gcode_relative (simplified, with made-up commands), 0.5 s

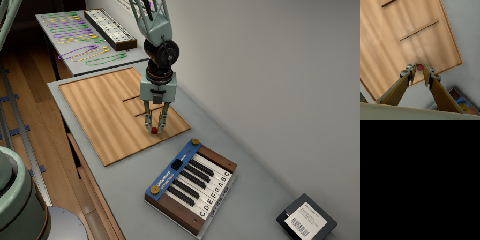R 589 -92 38, 0 0 -100, 77 -63 0, 26. Base. Camera 142 -604 732, 55 48 -69, 74 -66 13

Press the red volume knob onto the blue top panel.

G91 G1 X-0.2 Y0.1 Z5.9 A0.0 B0.0 C0.0 S10.8
